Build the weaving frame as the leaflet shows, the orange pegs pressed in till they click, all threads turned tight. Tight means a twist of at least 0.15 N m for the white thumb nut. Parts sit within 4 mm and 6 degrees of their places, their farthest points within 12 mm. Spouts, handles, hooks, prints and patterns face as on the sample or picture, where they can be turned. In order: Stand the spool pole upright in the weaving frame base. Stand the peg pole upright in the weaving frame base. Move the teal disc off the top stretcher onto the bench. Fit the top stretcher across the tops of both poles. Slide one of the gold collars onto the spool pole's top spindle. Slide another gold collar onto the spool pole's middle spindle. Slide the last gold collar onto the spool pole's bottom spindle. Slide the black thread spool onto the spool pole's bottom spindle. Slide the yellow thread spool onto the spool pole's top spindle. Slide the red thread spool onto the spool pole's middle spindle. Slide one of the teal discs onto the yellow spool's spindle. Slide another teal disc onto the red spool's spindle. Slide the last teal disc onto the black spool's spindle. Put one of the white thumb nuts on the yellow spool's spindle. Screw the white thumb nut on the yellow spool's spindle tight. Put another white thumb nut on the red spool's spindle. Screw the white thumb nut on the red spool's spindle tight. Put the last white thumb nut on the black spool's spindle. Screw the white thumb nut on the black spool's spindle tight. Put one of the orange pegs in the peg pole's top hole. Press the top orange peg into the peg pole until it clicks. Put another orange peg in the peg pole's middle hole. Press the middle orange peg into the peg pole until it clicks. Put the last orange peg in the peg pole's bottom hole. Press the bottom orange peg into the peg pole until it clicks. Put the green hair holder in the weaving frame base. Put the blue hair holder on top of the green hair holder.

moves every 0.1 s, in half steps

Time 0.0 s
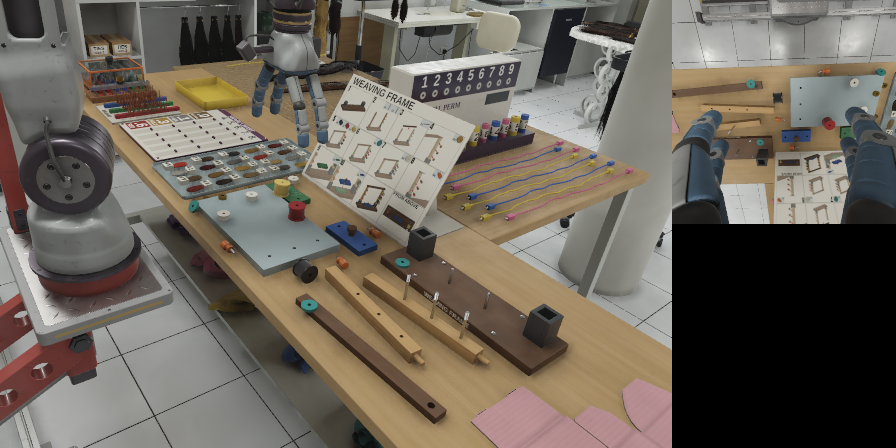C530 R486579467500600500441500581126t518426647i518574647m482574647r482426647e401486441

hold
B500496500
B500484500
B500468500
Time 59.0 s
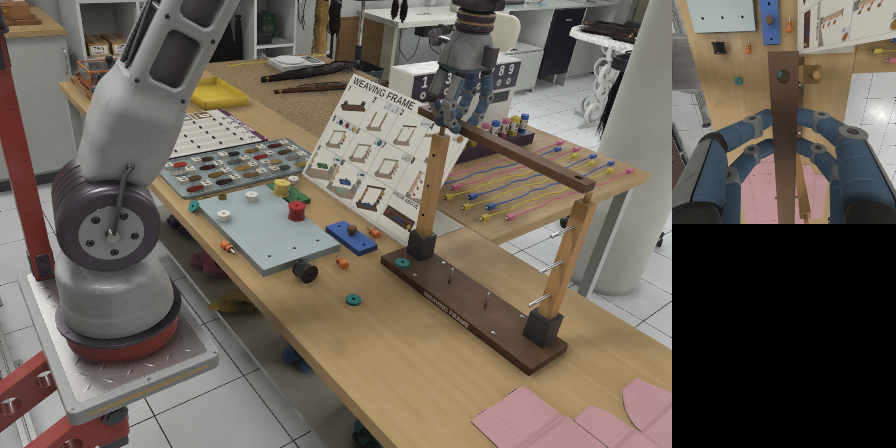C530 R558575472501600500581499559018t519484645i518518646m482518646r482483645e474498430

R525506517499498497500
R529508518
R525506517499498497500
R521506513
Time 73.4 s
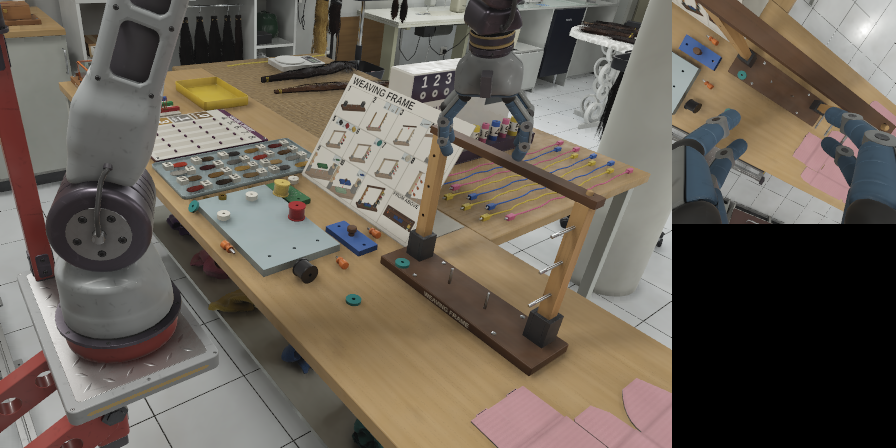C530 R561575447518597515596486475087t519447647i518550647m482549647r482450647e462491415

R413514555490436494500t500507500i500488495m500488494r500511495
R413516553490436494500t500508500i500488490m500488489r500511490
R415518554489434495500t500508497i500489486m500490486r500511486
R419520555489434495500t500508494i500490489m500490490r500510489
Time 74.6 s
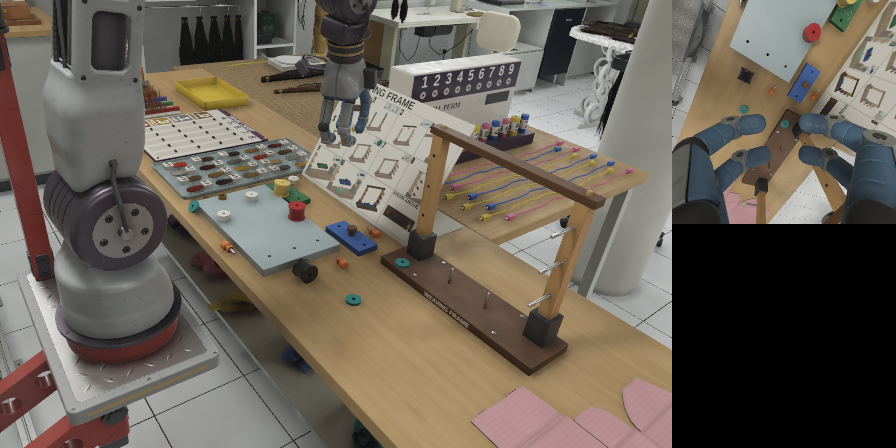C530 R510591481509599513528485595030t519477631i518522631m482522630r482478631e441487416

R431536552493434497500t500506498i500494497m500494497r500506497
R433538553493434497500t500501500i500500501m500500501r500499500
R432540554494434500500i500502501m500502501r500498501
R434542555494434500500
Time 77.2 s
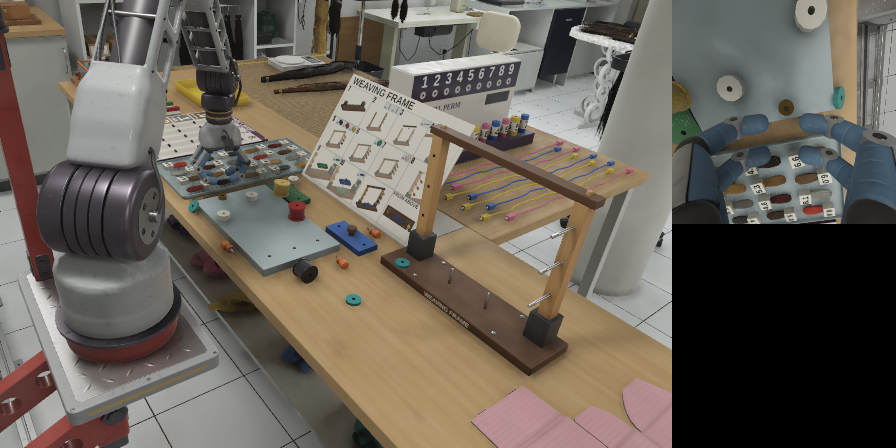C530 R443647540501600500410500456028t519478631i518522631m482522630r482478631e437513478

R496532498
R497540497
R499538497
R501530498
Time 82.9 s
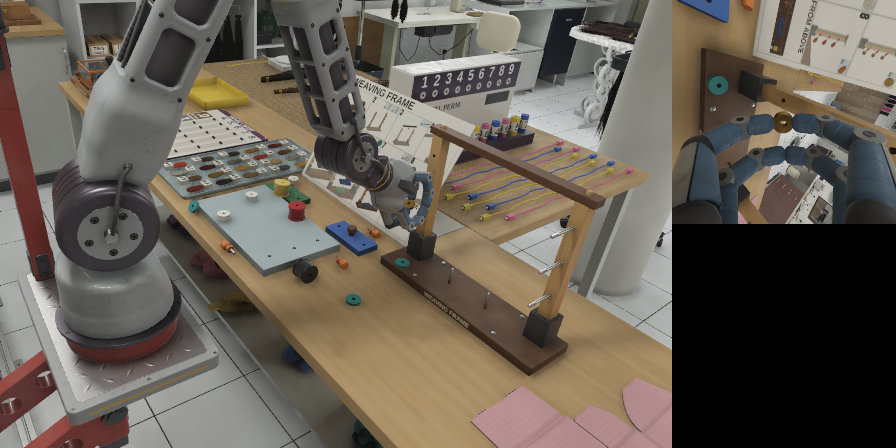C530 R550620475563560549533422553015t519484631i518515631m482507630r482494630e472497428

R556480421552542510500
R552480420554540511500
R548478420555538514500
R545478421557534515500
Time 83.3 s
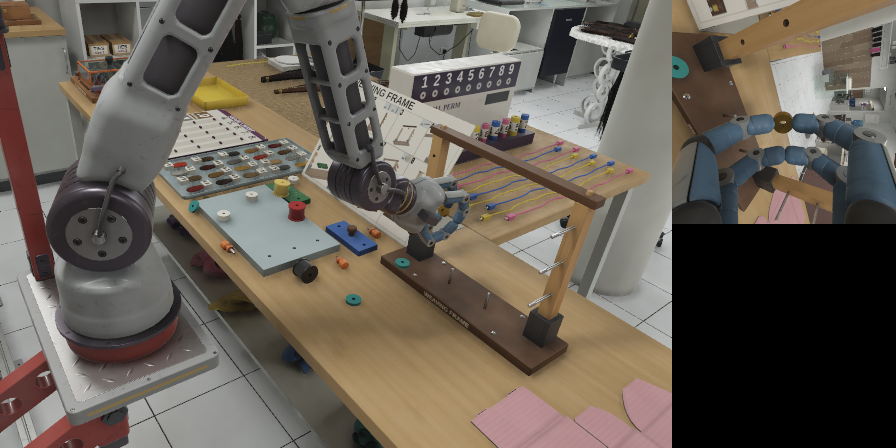C530 R561614458572547551551414506015t519484631i518515631m482507630r482494630e479498419

R543480422559530513500
R539482421559528514500
R534480421561526514500
R532482422563522515500
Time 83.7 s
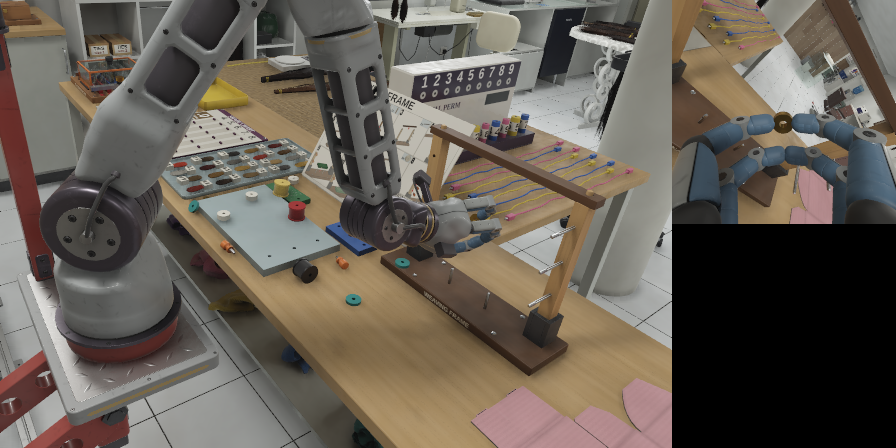C530 R570610441578531554557429459015t519484631i518515631m482507630r482494630e486501409

R527482423563518515500
R526482422565514516500
R523482423565510516500
R520482426565508516500
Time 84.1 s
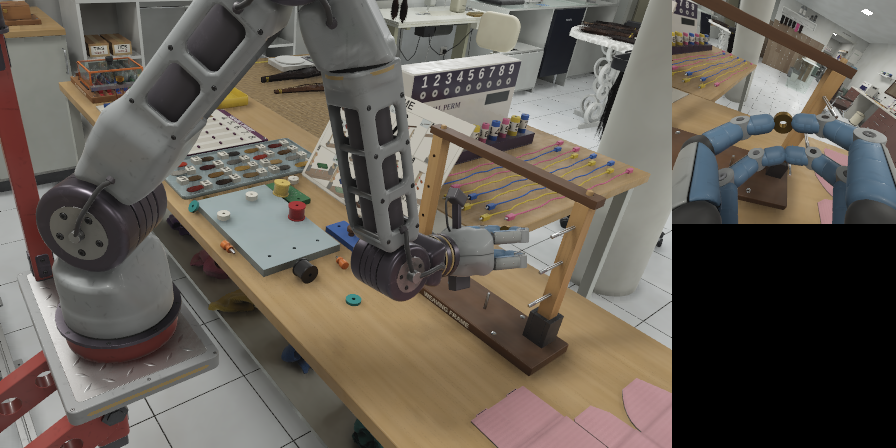C530 R575605425581514557558464427015t519484631i518515631m482507630r482494630e492506396

R515484431563504515500
R512488438557500515500
R507492455539498510500
R504494476522498505500
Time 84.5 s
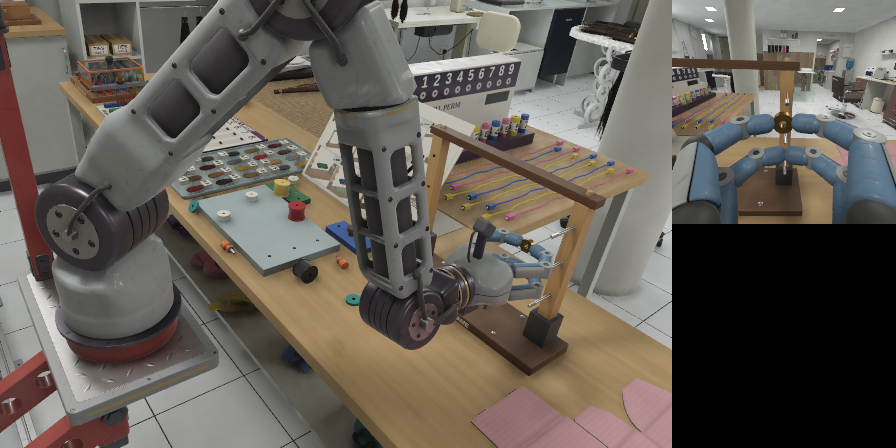C530 R577602413580501560560498420015t519484631i518515631m482507630r482494630e497512386

R502498490510500502500
hold
hold
R507498505501500498500
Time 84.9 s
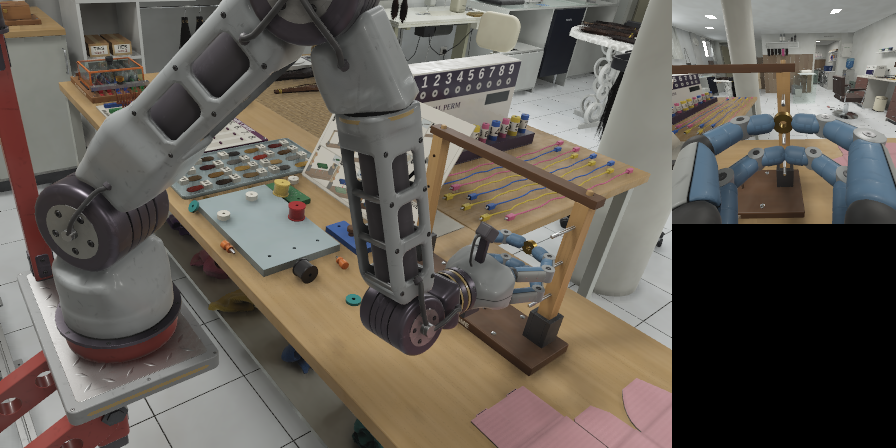C530 R578602412580500560560500420015t519484631i518515631m482507630r482494630e497513385

R516498513502500496500
R528500522502502496500
R534500527502502496500
R532500526503502497500
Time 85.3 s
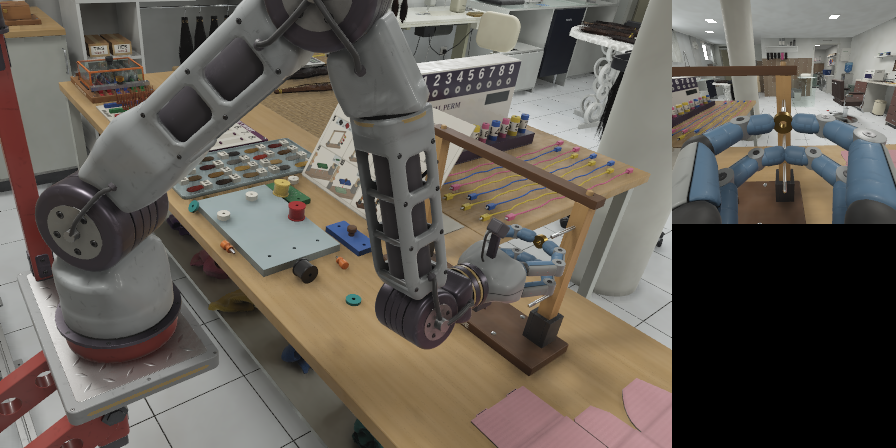C530 R584602417581497559559500419015t519484631i518515631m482507630r482494630e501515388

R527498520
R518498514
R513500510
R513500510
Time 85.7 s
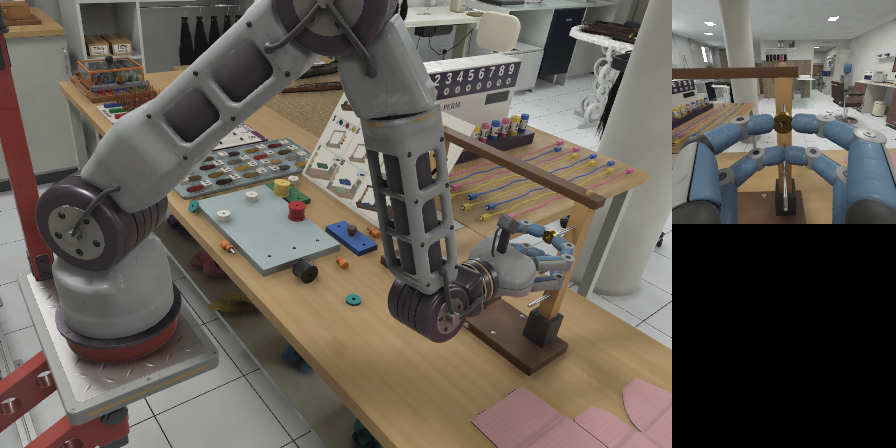C530 R588602420581496559559500419015t519484631i518515631m482507630r482494630e503516391

R516500513
R521500517
R523500518
R525498517
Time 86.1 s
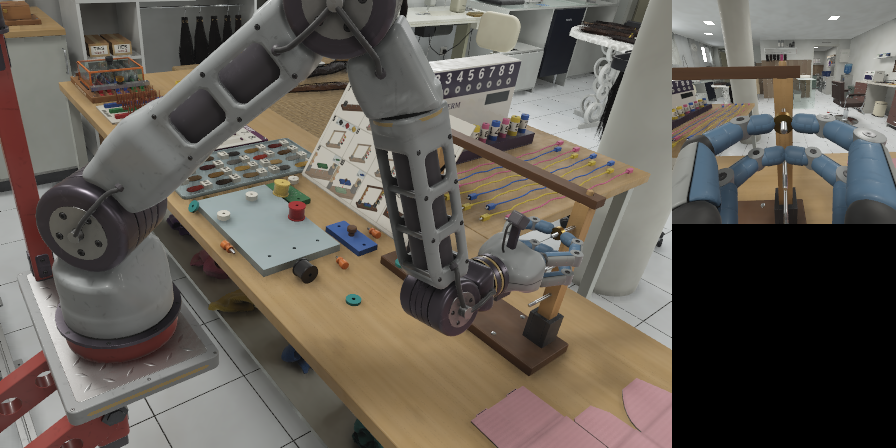C530 R592602423581496559559500419015t519484630i518515631m482507630r482494630e504517393

R525498519
R525498519
R523498518
R520498515
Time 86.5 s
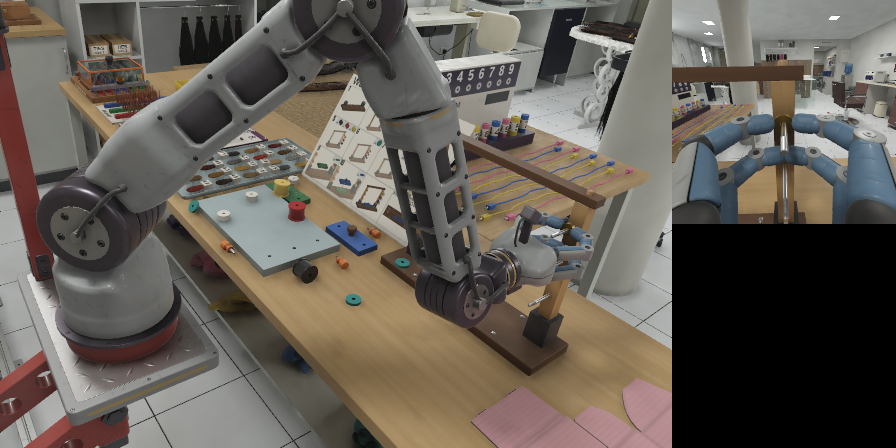C530 R597601427581496559559500419015t519484630i518515631m482507630r482494630e506518396

R513500510
R507500505
hold
hold
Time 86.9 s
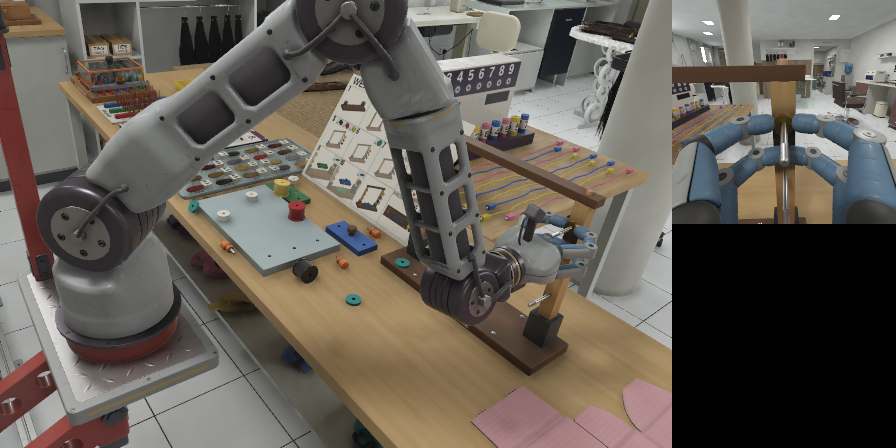C530 R599602428581496559559500419015t519484630i518515631m482507630r482494630e507519397

Rt500501500r500502499
Ri500499500m500499500r500501500
Rt500499500i500501500m500501500r500499500
hold
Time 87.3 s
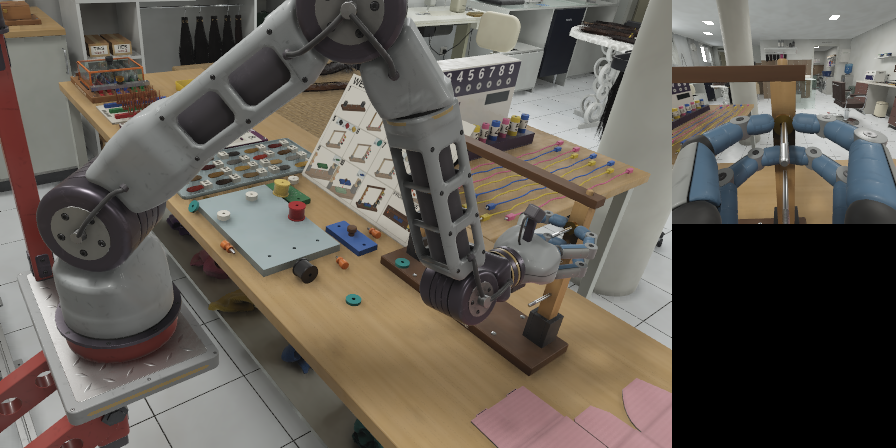C530 R599602428581496559559500419017t519484631i518516631m482508631r482493631e507519397

Rt500499500i500501500m500501500r500499500
Rt500499500i500501500m500501500r500499500
Rt500497500i500503500m500503500r500497500
Rt500494500i500506500m500509500r500491500
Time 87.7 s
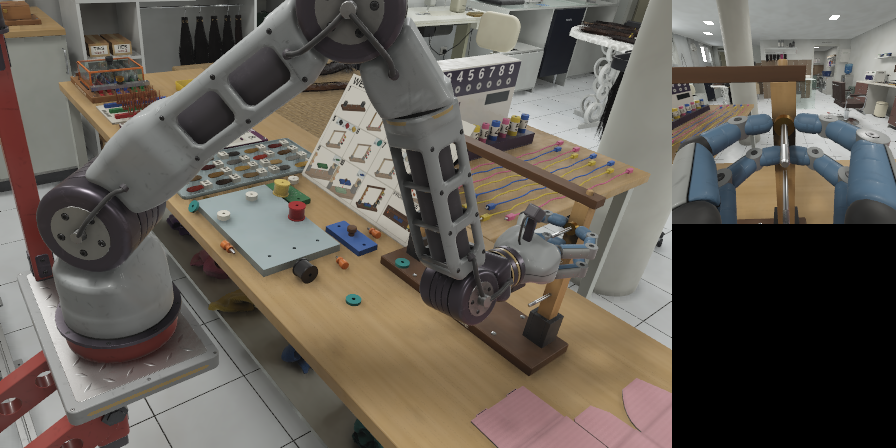C530 R599601428581496559559500419021t519481631i518518631m482510630r482491631e507519397

Ri500506500m500512500r500487500
Rt500498500i500503500
Rt500501500
Ri500499499
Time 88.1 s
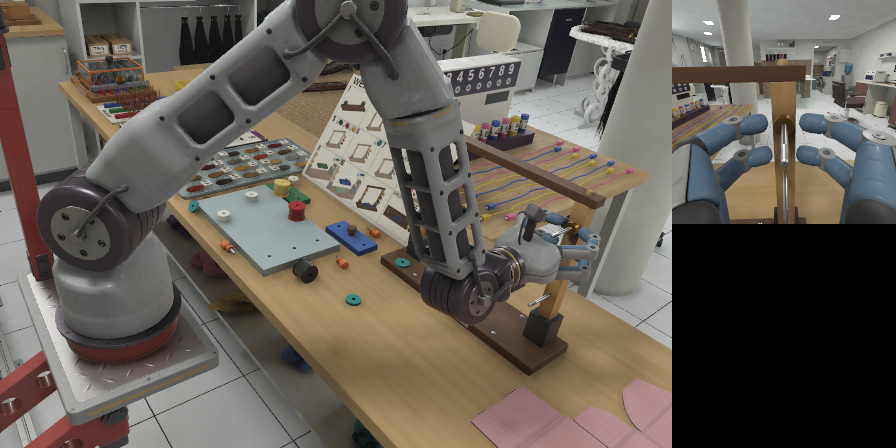C530 R599601428581496559559500419028t519478631i518522631m482520631r482479631e507519397

hold
hold
Ri500499500
hold
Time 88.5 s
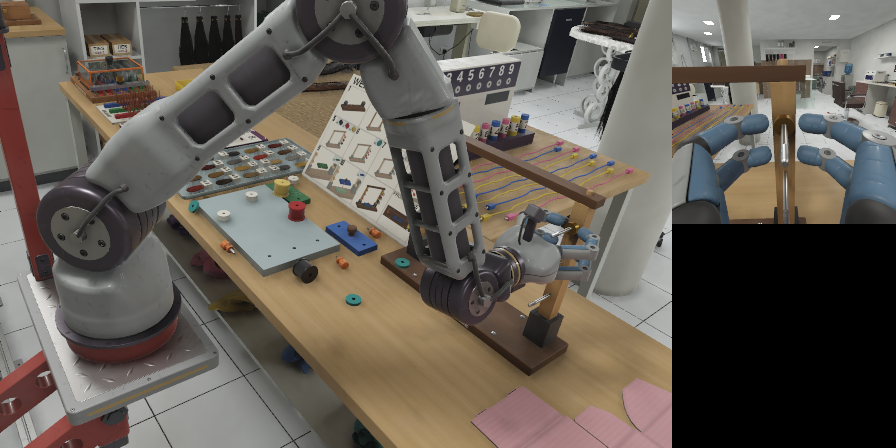C530 R599602428581496559559500419027t519479631i518521630m482521631r482479631e507519397

hold
R497500497
R490500494
R476500484
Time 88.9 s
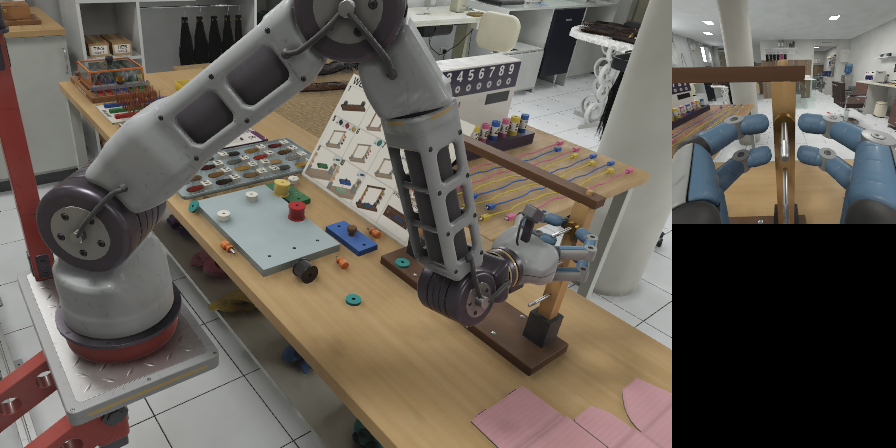C530 R597601427581496559559500419026t519479631i518521630m482521631r482479631e506518396

R464502472
R456502465
R451502467498500499500
R451504478494502500500
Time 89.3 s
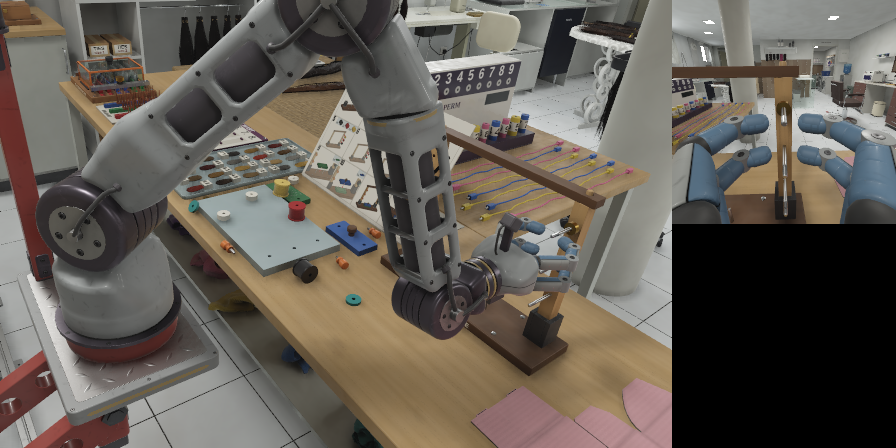C530 R587602420581496558558499419026t519479631i518521630m482521631r482479631e503516392

R454508496487508501500
R457518532472514504500
R456526566456516506500
R452532586447516508500
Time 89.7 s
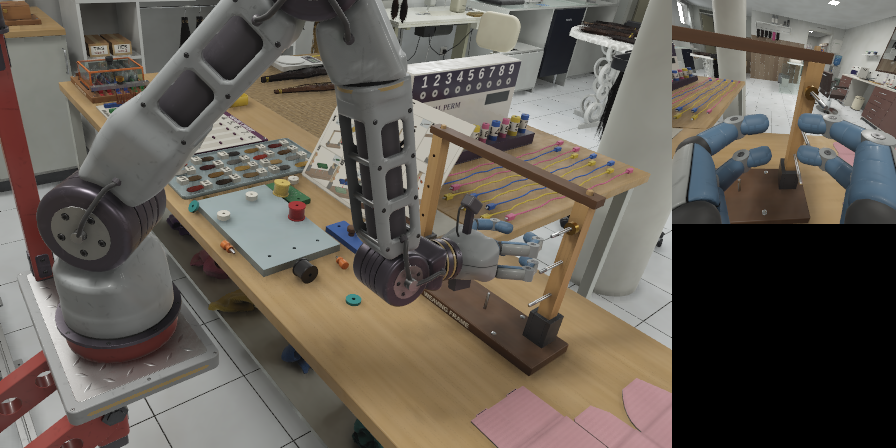C530 R578607429587512549550480416026t519479631i518521630m482521631r482479631e497510398

R445534592443512511500
R439536592445504512500
R435536590447498513500
R433536589449494514500
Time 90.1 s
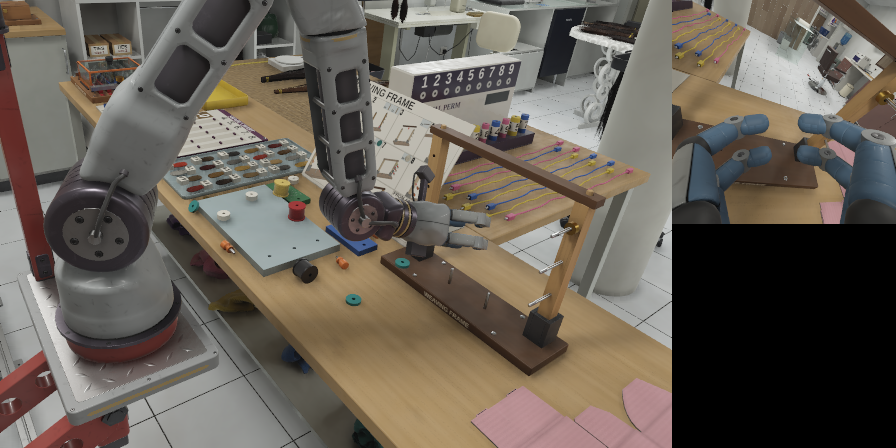C530 R565615448586537537551451429026t519479631i518521630m482521631r482479631e486502417

R431534589452490513500
R428534585457488515500
R425534582461486516500
R424534581465482516500
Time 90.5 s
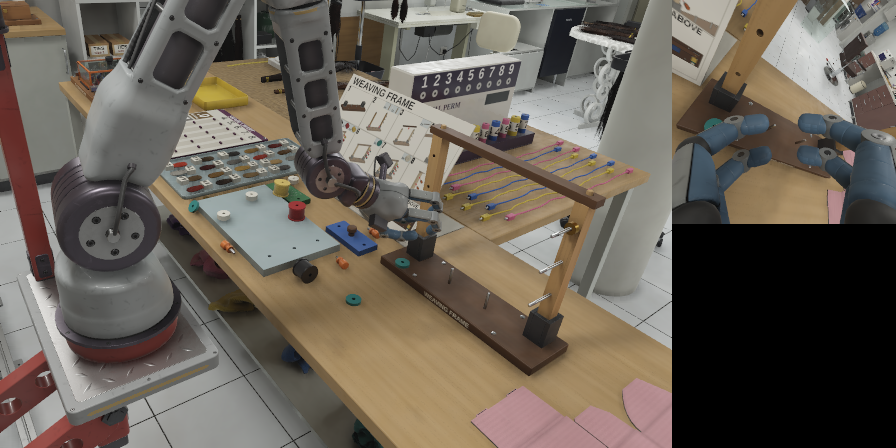C530 R549623465578556529562438453026t519479631i518521630m482521631r482479631e475499431

R424532581468480515500
R422530578472478516500
R419530577473478517500
R418528574477478519500
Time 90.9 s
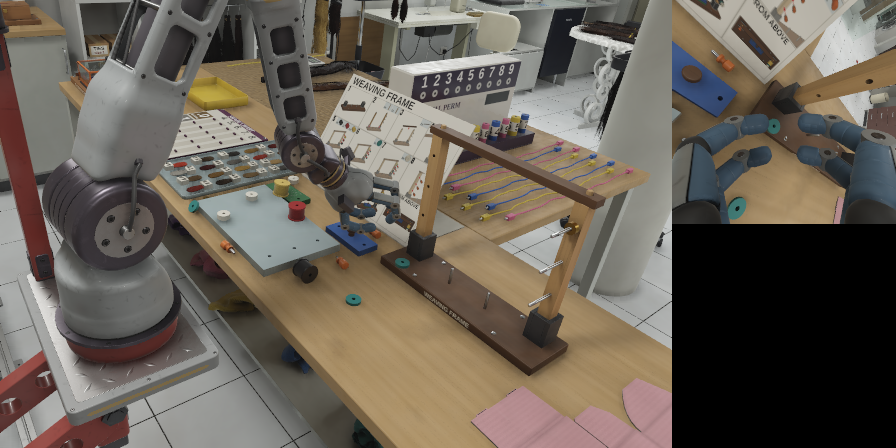C530 R531630482566570527575438477026t519479631i518521630m482521631r482479631e467498440

R417528576480476518500
R416526574483476519500
R414524573485476520500
R413522570490476520500
